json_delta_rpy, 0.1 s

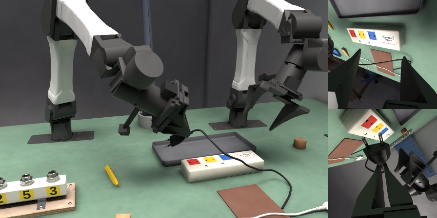R 370 23 122, -4 87 -50, -90 18 39, 7. L 322 230 123, 15 -52 -84, 31 83 -46, 75. Camera 964 -137 385, -93 17 -32, 18 98 0

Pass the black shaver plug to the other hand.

{"right": {"position": {"x": -0.6, "y": 7.9, "z": 7.7}, "rotation": {"roll": 4.2, "pitch": 3.2, "yaw": 1.3}, "grip": 0.00}, "left": {"position": {"x": -3.2, "y": -9.8, "z": 0.8}, "rotation": {"roll": -2.6, "pitch": -0.9, "yaw": -5.2}}}
